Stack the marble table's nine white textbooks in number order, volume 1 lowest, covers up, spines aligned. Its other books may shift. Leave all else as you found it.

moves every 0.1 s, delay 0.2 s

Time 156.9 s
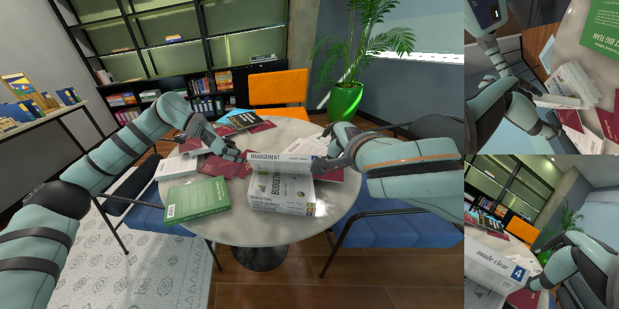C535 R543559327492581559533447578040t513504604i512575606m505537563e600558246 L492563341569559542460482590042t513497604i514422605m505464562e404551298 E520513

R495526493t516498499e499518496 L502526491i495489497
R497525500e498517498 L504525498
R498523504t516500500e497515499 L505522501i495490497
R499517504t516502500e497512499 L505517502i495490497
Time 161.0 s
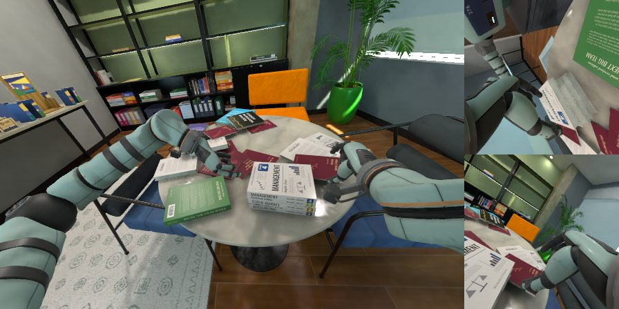C535 R547566322491580559535447577040t513503605i512575606m505537563e605562240 L488570337569559542460482590041t513497604i512424605m505464562e397555294 E520513

L501499499 B516500499
B526500498
R502502502 B535500498
B543500498
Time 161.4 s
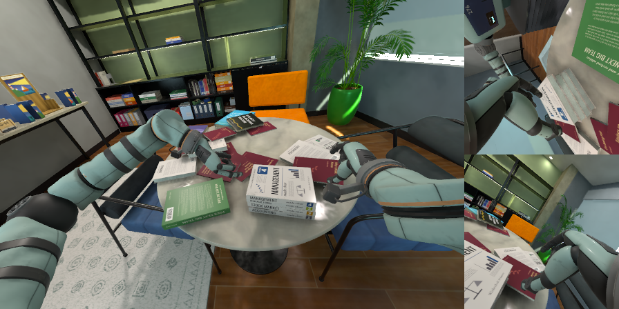C535 R547566322491580559535447577040t513503605i512575606m505537563e605563240 L488570338569559542460482590041t513497604i512424605m505464562e397556295 E521513

B550499497
B553499497
B555500497
B555500497
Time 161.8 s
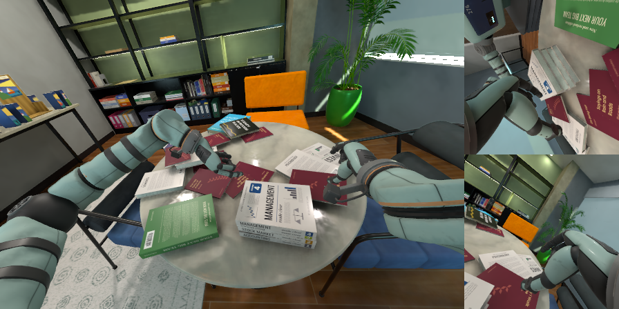C535 R547566322491580559535447577040t513503605i512575606m505537563e604562237 L488570338569559542460483590041t513497604i512424605m505464562e396555292 E521513

B553500497
B548500497
B542499497
B534499498
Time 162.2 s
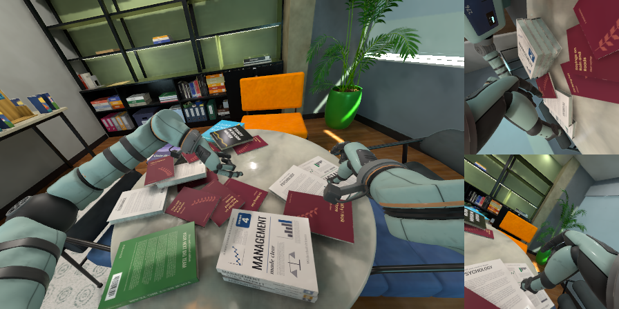C535 R547566321491580559535447577040t513503605i512575606m505537563e604562237 L488570337569559542460483590041t513497604i512424605m505464562e396555291 E520513

L500497497 B525500499
B515500499
L499497497500500500500
hold
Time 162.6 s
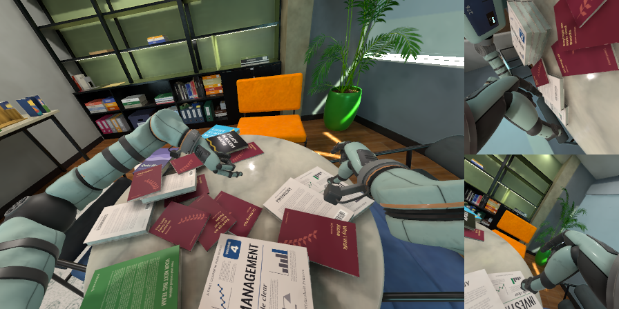C535 R547566321491580559535447577040t513503605i512575606m505537563e604562238 L487570337569559542460483590041t513497604i512424605m505464562e396555292 E520513

hold
hold
hold
hold
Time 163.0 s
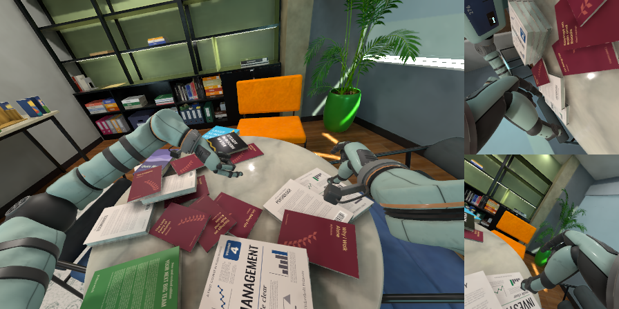C535 R547566321491580559535447577040t513503605i512575606m505537563e605562240 L488570337569559542460482590041t513497604i512424605m505464562e397555295 E521513

hold
hold
hold
hold
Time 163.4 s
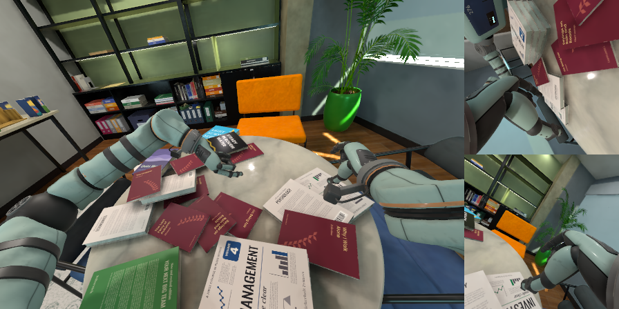C535 R547566321491580559535447577040t513503605i512575606m505537563e605562240 L488570337569559542460483590041t513497604i512424605m505464562e397555295 E520513

E501504
E504523
E507552
E510575
E510580
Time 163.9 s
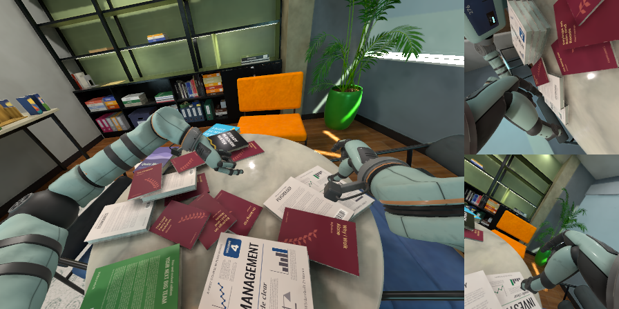C537 R547565321491580559535447577040t513503605i512575606m505537563e605561239 L488570338569559542461483590041t513497604i512424605m505464562e398555295 E521515

E508561
hold
hold
hold
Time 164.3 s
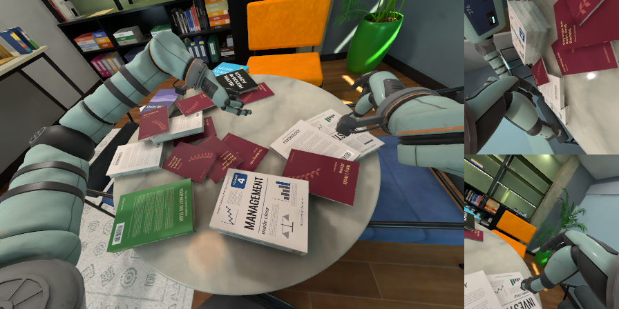C554 R552559324494580559538447576040t513503605i512575606m505537563e607555239 L494563342570559539464483592041t513497604i512424605m505464562e401548303 E523533

hold
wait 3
L501498498
L504496497499500498500
L508492496497500494500e504502502
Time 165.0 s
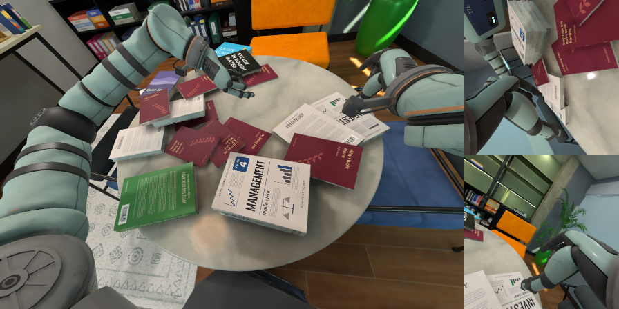C556 R553558324494580559539447576040t513503605i512575606m505537563e607554240 L495562343571559539464483592041t513497604i512424605m505464562e402547304 E524536

L513488495495500490500e505502503
L518483493493500486500e507504503
L521478493490499483500e508505504
L523473495487497481500e509505504
